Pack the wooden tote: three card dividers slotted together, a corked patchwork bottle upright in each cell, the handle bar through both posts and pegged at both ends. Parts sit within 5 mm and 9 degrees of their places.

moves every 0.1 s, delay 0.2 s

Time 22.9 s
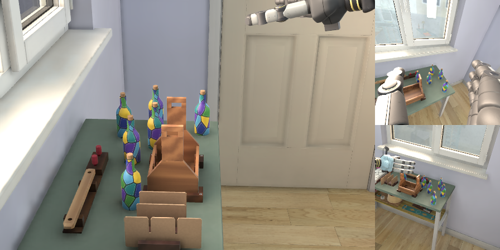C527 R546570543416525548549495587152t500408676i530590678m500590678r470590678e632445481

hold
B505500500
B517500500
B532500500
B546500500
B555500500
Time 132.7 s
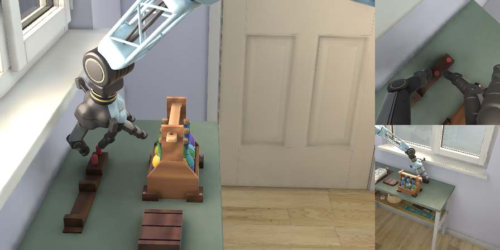C527 R440653530476590537578495562026t500475675i530625657m500524678r470625657e528522444

R500512501t500504500m500495500
R500509500
R500505500t500504500m500495500
Rt500504500m500495500
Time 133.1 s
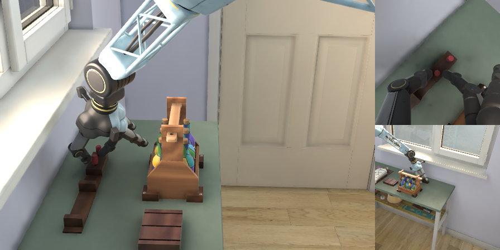C527 R440659530476590537578495562021t500477675i530625657m500521678r470625657e527526444

R500500500t500504500m500495500
Rt500504500m500495500
Rt500499500m500498499
Rt500507497i500496503m500487494r500498502
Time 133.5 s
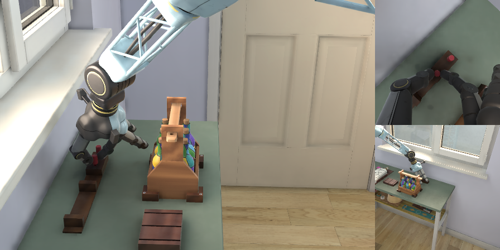C527 R440659530476590537578495562012t500481676i530625657m500516678r470625657e526527445

R500499500t500516493i500493506m500475487r500494505
R500491500t500522490i500493506m500468483r500491508
R500482500500501500500i500492506r500492507
R501473500500503500500i500492506r500492506
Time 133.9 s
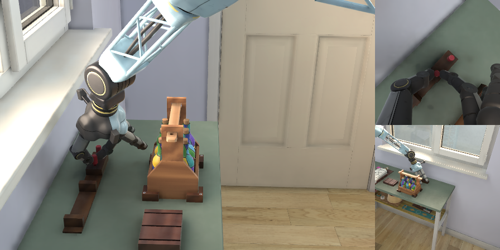C527 R440659530476590537578495562009t500482675i530620661m500513677r470621661e526527445

R503467499500505500500i500492506r500492505
R507457498500508500500i500492505r500495504
R512450497500511499500i500492505
R519449500500514499500i500492505r500502499
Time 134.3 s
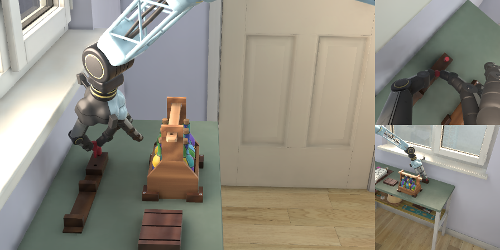C527 R441648530478590538581496558008t500482675i530611668m500513677r470607671e528521442

R524451503500515499500i500492505
R530455509501515500500
R534460514501516499500
R538468520500517499500
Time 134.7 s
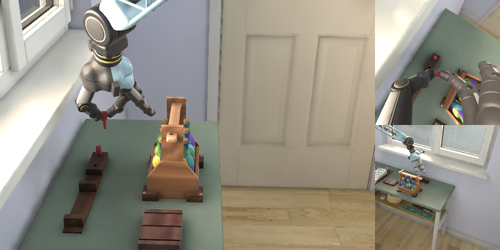C527 R449627530485590541591496542008t500482675i530601674m500513677r470608671e534512433

R541476525500517499500e505493495
R544483528500517499500
R546489527500516499500
R548495523500515499500
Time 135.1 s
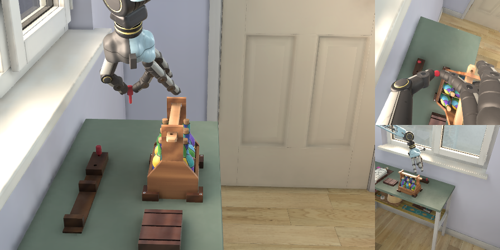C527 R465615539495590544598496520008t500482675i530599675m500513677r470607671e538505429

R549501517500513499500
R541505506501509499500
R530506499501505499500
R516504497
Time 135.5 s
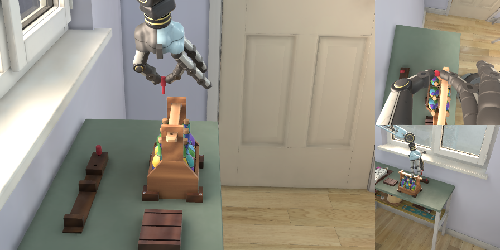C527 R485613547504590543600496500008t500482675i530599675m500513677r470607671e540502429

R506501499
R501500500
hold
R500501499
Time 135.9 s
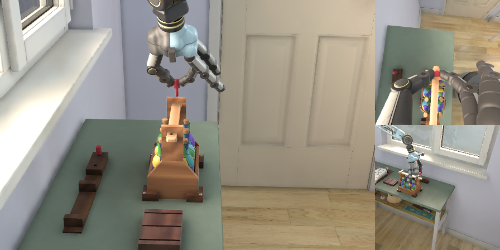C527 R491614546505590544600495497008t500482675i530599675m500513677r470607671e541501427

R500503499499501501500
R500506499498501501500
R500507500
R500508500
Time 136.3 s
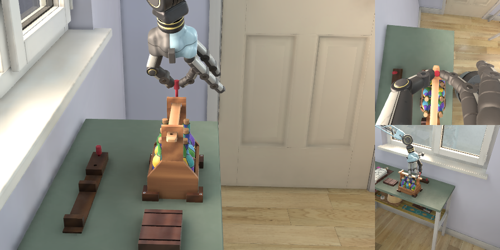C527 R491615546505590543600496496008t500482675i530599675m500513677r470607671e541501427

R500509500
R500509500
R500509500
R500510500
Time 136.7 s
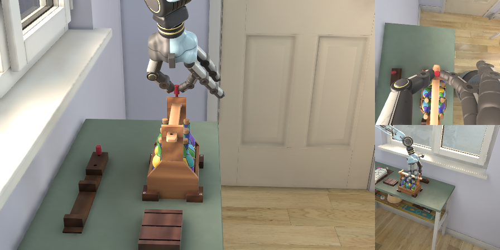C527 R491619546505590542600496496008t500482675i530599675m500513677r470607671e540502428

R500511500
R500511500
R501511500
R501512500
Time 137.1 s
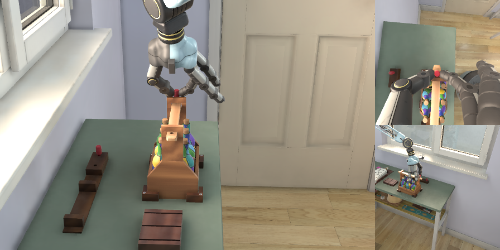C527 R491622546505590543600496496008t500483675i530599675m500514677r470607671e539504429

hold
hold
hold
R500505498t500514494m500475488r500501499
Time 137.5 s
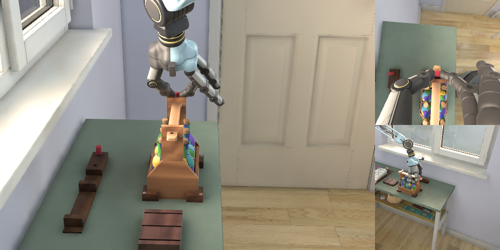C527 R491624546505590542600497496008t500483674i530599675m500514677r470607671e538505430

R500502498501499499500t500505498m500491497r500501500
Rt500499500m500500501r500501500
R500502498m500501500
Rt500499500
Rt500499500m500500499
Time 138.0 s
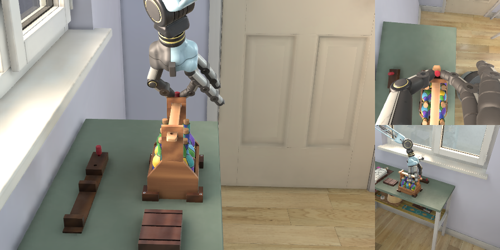C527 R491623546505590543600497496010t500482674i530599675m500516678r470607671e539505429

Rt500496500m500502499
Rt500492501i500508495m500506500r500507495
Rt500490502i500515491m500507500
Rt500489503i500516490m500505501r500514490
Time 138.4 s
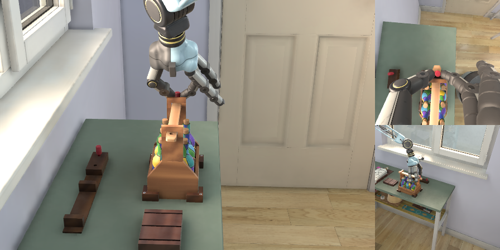C527 R491623546505590543600496496013t500481674i530599675m500518677r470606672e539505429

R498502498499500500500t500488503i500514490r500511492
R498500499t500488503i500508493
R498492500t500489503i500505496r500505496
R498482502498500500500t500491502i500505496r500506495
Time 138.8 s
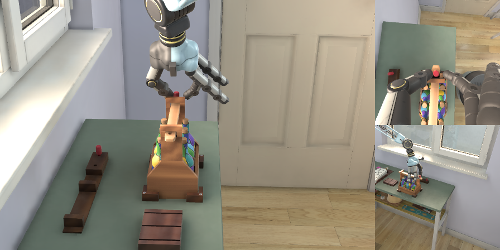C527 R491623546505590543600497496025t500476675i530617664m500524678r470617664e539505429

R494470504494504502500t500498501r500506495
R489464507490508504500t500505499i500505496
R479467506487510505500t500507499i500504497
R470474502486511505500t500506499
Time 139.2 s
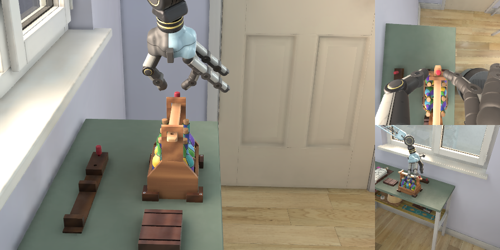C527 R490615547504593538600498493034t500467677i530621660m500524678r470623658e540500432

R461484499486512505500t500504499
R456493497486512506500
R454504495485511506500e486515538
R455514493485511506500t500501500e485520538
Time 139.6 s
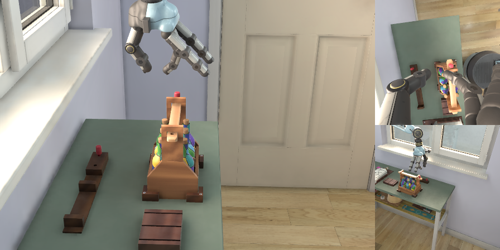C527 R477605547503598519597502477028t500473676i530624657m500524678r470625657e539496445

R458527493485511506500e484525539
R462536495485512507500e486527539
R468543498485512507500e487529540
R473547500485511507500e489530540
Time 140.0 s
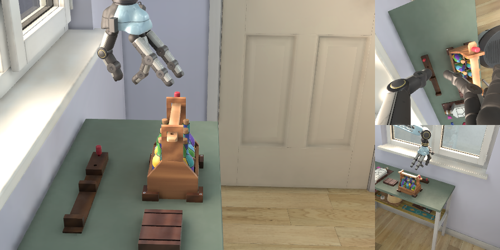C527 R459612544497600500592503461027t500474676i530624657m500524678r470625657e533504460

R477549501485511507500e490532540
R479551503485512508500
R481551504485512508500
R483550505486511507500
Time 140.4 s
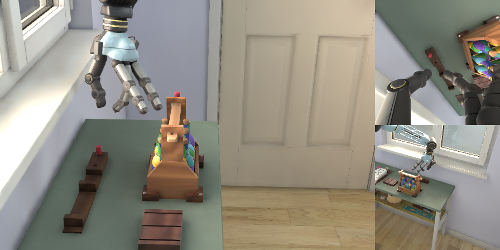C527 R448631543487597481584500446026t500474676i530624657m500524678r470625657e528517475

R487541505488509506500
R491531504491507505500
R496516502
R499507501
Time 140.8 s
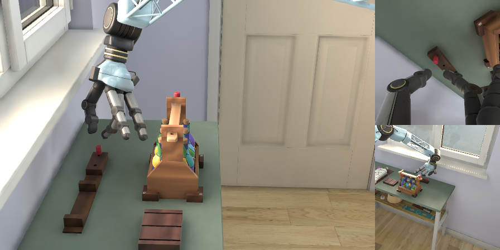C527 R441649545476591466576496435026t500474676i530624657m500524678r470625657e526530491

hold
hold
R500506499
R500511497
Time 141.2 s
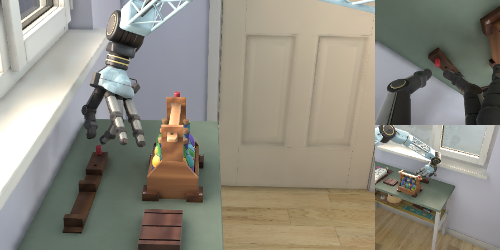C527 R440652545474590465575496434026t500474676i530624657m500524678r470625657e526534495

R500515498e497512499
R499515499t500502500m500498500
R500513500t500505500m500495500
R501511500m500495500
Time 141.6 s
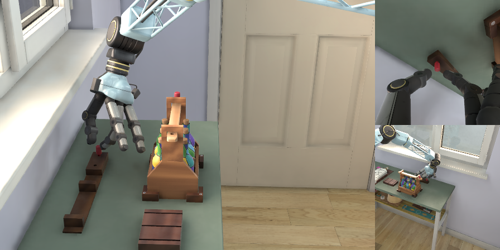C527 R440656545474590465575496434026t500474676i530624657m500524678r470625657e526536495

Rt500505500m500495500
Rt500505500m500495500
Rt500505500m500495500
R500500500t500505500m500495500
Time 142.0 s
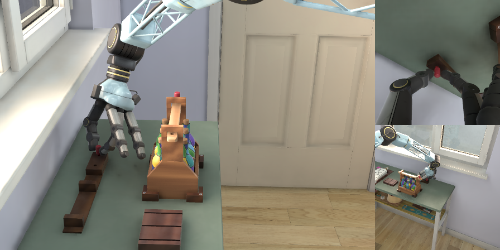C527 R440660545474590465575496434016t500480676i530624657m500518678r470625657e525539495

R500499500t500504498i500499501m500492497
R500492500t500512494i500494505m500480490r500496503
R500483499t500519490i500493506m500468483r500492506
R501473497t500521490i500492506m500468483r500493506
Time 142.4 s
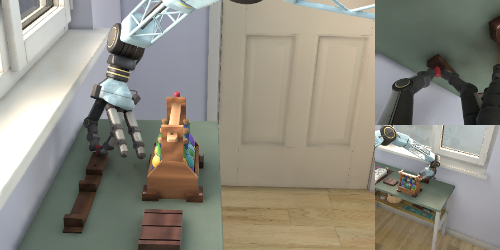C527 R440660545474590465575496434010t500482676i530624657m500516678r470624657e525539495

R503467494500498499500i500492506m500468483r500492506
R506460486500495499500i500492506r500492506e503471485
R510457478500493500500i500492505r500492506e505464478
R514456471499491500500i500492505r500492505e506463474
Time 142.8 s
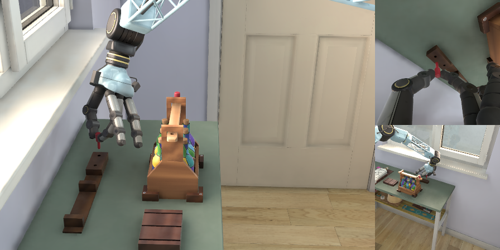C527 R441648543475590464576496435008t500483675i530614665m500515677r470615665e526531493

R517458468499489499500i500492505r500492505e509462475
R519462466500488499500i500492505r500493504e510463474
R521464464500487499500i500492504r500493504e512463473
R524466462500486499500e513465473
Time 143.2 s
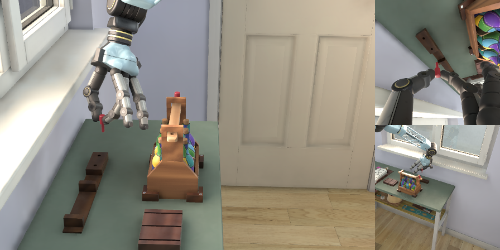C527 R447631531479590461584496445008t500483675i530604672m500515677r470605672e529516483

R526470461499485499500i500495502r500496502e514466474
R530476462499484499500e515469474
R534480463500484499500
R539486464500483499500i500498501r500498501
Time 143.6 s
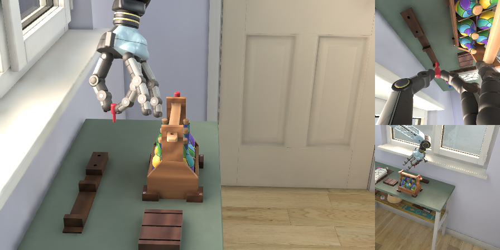C527 R457618516486590458592496462008t500483675i530597675m500515677r470599675e534501472

R543491466500483499500
R546498473499484499500
R547503482499486499500e513483487
R541506494500490499500
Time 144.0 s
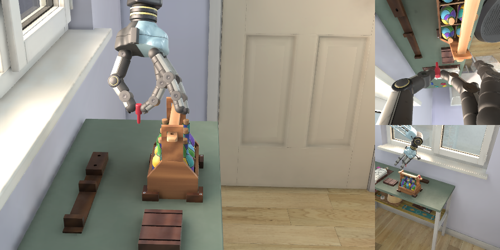C527 R474613501496590457599496484008t500483675i530595676m500515677r470597676e542488462

R531506502500494499500
R517504504500497499500
hold
R500500500
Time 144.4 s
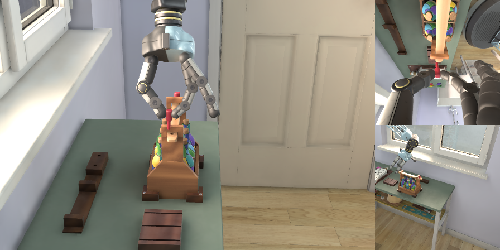C527 R489615499501590456600496496008t500483675i530595676m500515677r470597676e547482459

hold
R500500501500500499500
R500502502500500498500
R500504502500500498500
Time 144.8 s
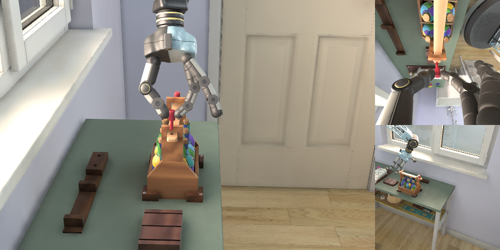C527 R489615499502590456600496497008t500483675i530595676m500515677r470597676e547482460

R500506502500500498500
R500507501501500498500
R500507500
R499506499
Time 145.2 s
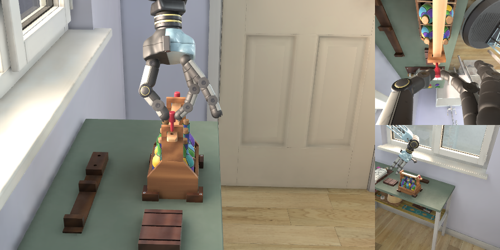C527 R489616500505590456600493497008t500483675i530595676m500515677r470597676e545484460

R500503499
R500501498
R500500497
R500500497
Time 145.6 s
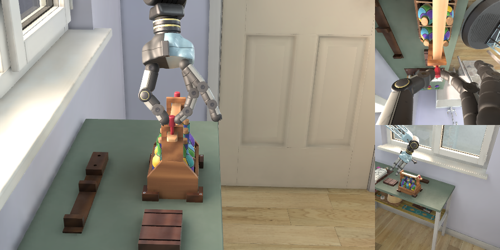C527 R489618500506590457600492497008t500483675i530595676m500515677r470597676e544485460

hold
hold
hold
R500500500499500500500
R500500501498500501500
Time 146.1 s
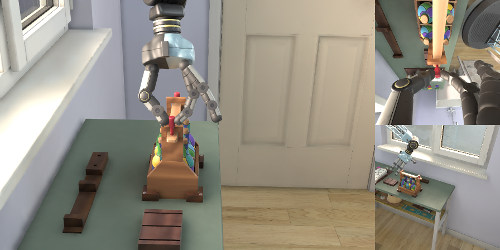C527 R489618499506590457600492496008t500483675i530595676m500515677r470597676e544485459

R501502501498500501500
R501505501
R501508500
R500510499
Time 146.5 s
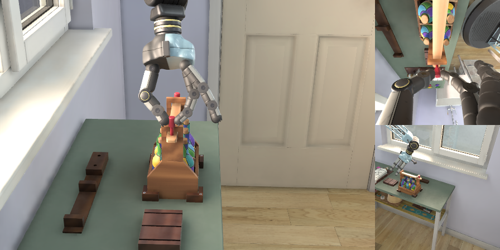C527 R489619499505589455600493497008t500483675i530595676m500515677r470597676e544485461

R500511499
R500512500
R501512500
R501511500
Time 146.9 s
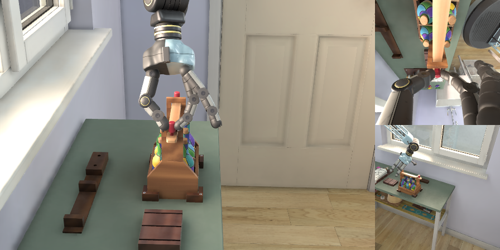C527 R489622499505589455600493497008t500484675i530595676m500515677r470597676e543487461

R501508500
hold
hold
R501504500t500510496m500482493
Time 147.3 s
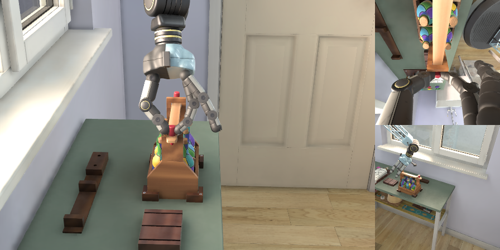C527 R489624499504589455600494497008t500484674i530595676m500515677r470597676e542488462

R500502500501500499500t500499500m500499500
R500501500m500501500
hold
Rt500499500
Rt500498500m500500499
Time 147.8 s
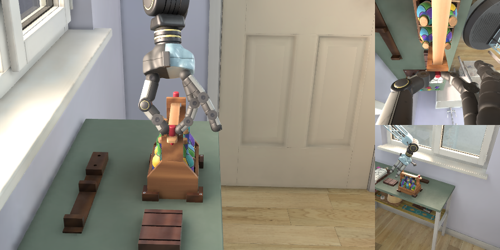C527 R489624499505590456600493497011t500483674i530595676m500517678r470597676e542488461

Rt500494500i500502499m500504499r500502499
Rt500488501i500515492m500510500r500514492
Rt500482502i500520489m500513501r500517490
Rt500478501i500520488m500513501r500516490
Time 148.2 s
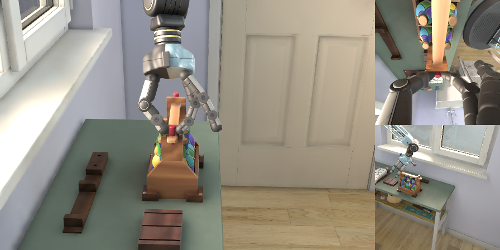C527 R489624499505590456600493497016t500480674i530596676m500519677r470598675e542488461

R500498500t500480500i500515489m500511500r500513490
R500490499499500500500t500488500i500510492m500511500r500509492
R501482497500500500500t500492500m500511500r500505496
R504481498503500500500i500505496m500510500r500507494e511486486
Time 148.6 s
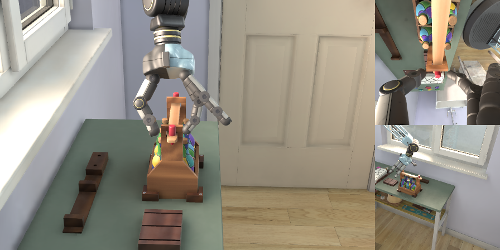C527 R489624499505590456600493497053t500458676i530620662m500534678r470618663e542488461

R509483497508500500500m500506500
R513482496513499501500
R517479496517499501500i500502498r500503497
R519477497520499501500
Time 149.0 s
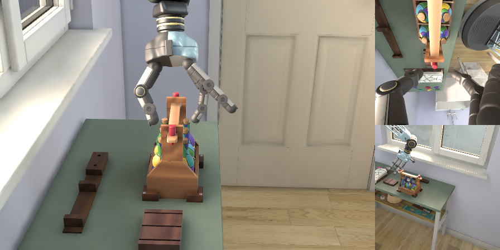C527 R491616498505592462600493496069t500453676i530623659m500545678r470622659e546483456

R520478497520499500500
R521478498520499500500r500504497e537473465
R521479499519499500500i500503497e539472475
R519481500516500500500r500502498e533478478
